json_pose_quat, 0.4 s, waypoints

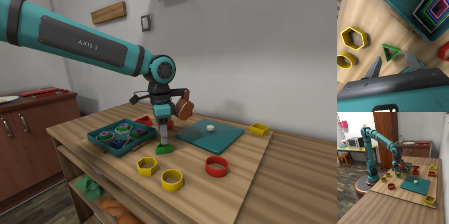R 638 -159 70, 0 0 -100, 56 83 0, 63. Base. Camera 304 -543 340, 65 68 -34, 71 -70 -5
{"arm": {"position": [0.638, -0.159, 0.070], "rotation": [0.000, -0.291, -0.957, -0.001], "gripper": 0.063}, "base": [0.000, 0.000, 0.000]}

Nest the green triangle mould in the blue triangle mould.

{"arm": {"position": [0.638, -0.158, 0.038]}}
